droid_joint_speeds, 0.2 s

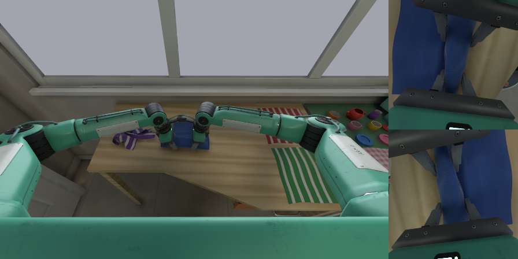R joints 64 23 -87 94 69 -71 -20, 545 4 759, 0 24 -97, 100 1 1, 56. L joints 62 37 -85 101 73 -69 -26, 541 93 759, 0 -27 -96, -100 -2 1, 37. Torso joints 612. Base. Head 0 52. Camera 131 0 1395, 61 0 -79, 0 -100 0

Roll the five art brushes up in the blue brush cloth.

[0.00, 0.00, 0.00, 0.00, 0.00, 0.00, 0.00, 0.51, 0.00, 0.00, 0.00, 0.00, 0.00, 0.00, 0.00, 0.66, 0.000, 0.000, 0.000, 0.00, 0.00, 0.00]
